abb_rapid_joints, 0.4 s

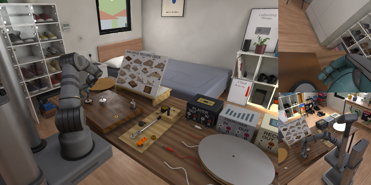R joints -54 39 -18 86 56 63 -110, 350 388 872, 0 0 -100, -50 87 0, 21, tips 13 23 104, 18 56 105, 3 57 105. Torso joints 499. Base. Camera -183 -587 1417, 67 59 -44, 65 -76 -2
MoveAbsJ [-53.6,39.4,-18.2,85.7,56.3,63.1,-110.2], vmax, fine, tool0;
g_MoveTo 21.3;
Set_thumb [12.8,22.6,103.9];
Set_index [18.3,56.2,105.2];
Set_middle [3.4,56.8,105.2];
Set_torso [498.9];
Set_base [0.0,0.0,0.0];

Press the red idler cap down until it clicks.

MoveAbsJ [-53.2,40.9,-17.6,85.6,56.9,62.2,-111.2], vmax, fine, tool0;
g_MoveTo 22.3;
Set_thumb [12.9,21.7,104.9];
Set_index [18.2,56.3,105.1];
Set_middle [3.5,56.9,105.1];
Set_base [-0.1,-0.1,0.0];
